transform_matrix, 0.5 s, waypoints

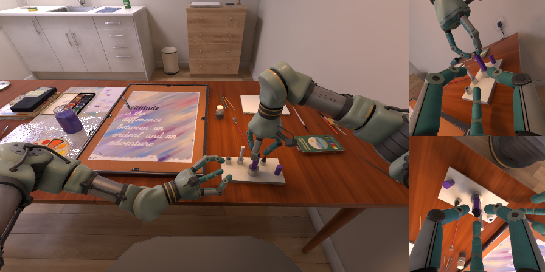R 512 -173 877, -1 0 -100, 3 100 0, 33, tips 0 -25 147, 22 12 146, -21 12 147. L 459 -56 849, 45 -89 0, -89 -45 0, 44, tips 0 30 147, 26 -15 147, -26 -15 146. Base. Head 0 42. Camera 110 0 1311, 74 0 -67, 0 -100 0
right matrix: -0.999 0.033 -0.006 0.512 0.033 0.999 -0.001 -0.173 0.006 -0.001 -1.000 0.877; gripper: 0.033; thumb: 0.000 -0.025 0.147; index: 0.022 0.012 0.146; middle: -0.021 0.012 0.147
left matrix: 0.001 -0.892 0.452 0.459 0.001 -0.452 -0.892 -0.056 1.000 0.001 0.000 0.849; gripper: 0.044; thumb: 0.000 0.030 0.147; index: 0.026 -0.015 0.147; middle: -0.026 -0.015 0.146
base: 0.000 0.000 0.000
head: 0.000 0.732

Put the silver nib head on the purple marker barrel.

right matrix: -0.726 -0.688 -0.005 0.523 -0.688 0.726 0.001 -0.185 0.003 0.004 -1.000 0.901; index: 0.021 0.012 0.146
left thumb: 0.000 0.031 0.147; middle: -0.026 -0.016 0.147
